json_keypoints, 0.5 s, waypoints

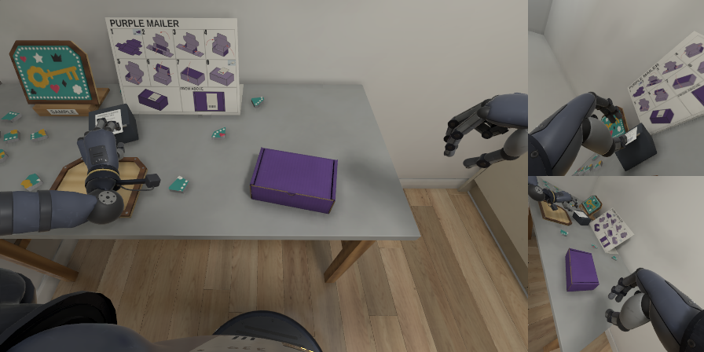R 449 -257 294, 11 13 -98, 63 76 17, 18, tips 15 28 124, 24 59 126, 6 62 125, -10 40 66, -21 39 59. L 498 478 141, 73 41 -54, -47 -27 -84, 29, tips 15 -25 124, 24 -69 125, 6 -69 125, -10 -40 66, -22 -39 60. Base. Camera 122 14 603, 57 11 -81, 19 -98 0
{"right": {"points": [435.4, -273.5, 412.2, 436.7, -271.9, 290.7, 460.6, -243.0, 297.4], "thumb": [15.4, 27.5, 124.2], "index": [23.8, 58.9, 125.7], "middle": [5.9, 62.4, 125.3], "ring": [-9.6, 40.2, 66.3], "little": [-21.2, 38.9, 59.4]}, "left": {"points": [410.0, 428.5, 205.6, 486.1, 471.7, 119.9, 509.4, 484.7, 161.2], "thumb": [15.3, -24.7, 124.3], "index": [24.0, -68.8, 125.3], "middle": [6.1, -69.0, 125.4], "ring": [-9.7, -40.0, 66.1], "little": [-21.6, -39.2, 59.5]}, "base": [0.0, 0.0, 0.000]}

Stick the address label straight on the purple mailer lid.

{"right": {"points": [435.4, -273.5, 412.2, 441.7, -265.9, 292.0, 455.7, -249.0, 295.9], "thumb": [14.5, 35.5, 124.3], "index": [23.8, 51.0, 125.7], "middle": [5.8, 52.9, 125.4], "ring": [-9.6, 40.2, 66.4], "little": [-21.0, 38.9, 59.3]}, "left": {"points": [433.1, 490.0, 150.3, 507.2, 538.2, 65.5, 529.2, 552.6, 107.3], "thumb": [15.4, -24.5, 124.3], "index": [23.8, -68.3, 125.2], "middle": [6.2, -69.0, 125.3], "ring": [-9.8, -40.4, 65.9], "little": [-20.9, -39.1, 59.5]}}
